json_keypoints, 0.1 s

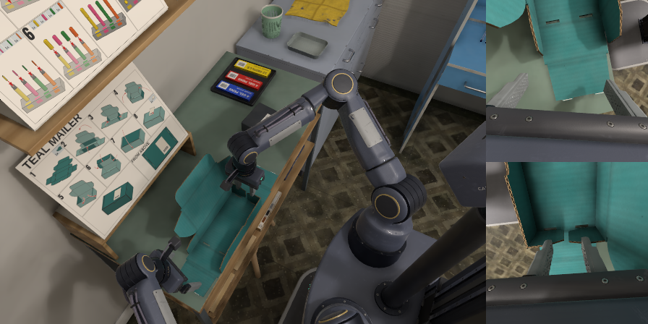R 477 -96 921, 1 -1 -100, 100 -2 1, 41. L 509 213 901, -12 -41 -90, -96 28 0, 110. Base. Camera 167 392 1928, 30 -47 -83, -87 -49 -4
{"right": {"points": [475.7, -95.1, 1041.1, 446.4, -95.6, 920.9, 507.1, -97.1, 921.4]}, "left": {"points": [524.0, 262.1, 1010.0, 447.1, 231.6, 901.4, 571.7, 194.5, 901.5]}, "base": [0.0, 0.0, 0.000]}

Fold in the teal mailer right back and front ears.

{"right": {"points": [476.4, -94.8, 1028.8, 444.8, -94.7, 908.9, 507.3, -95.9, 908.7]}, "left": {"points": [519.8, 241.8, 991.7, 443.4, 211.5, 882.7, 568.4, 175.6, 882.7]}}
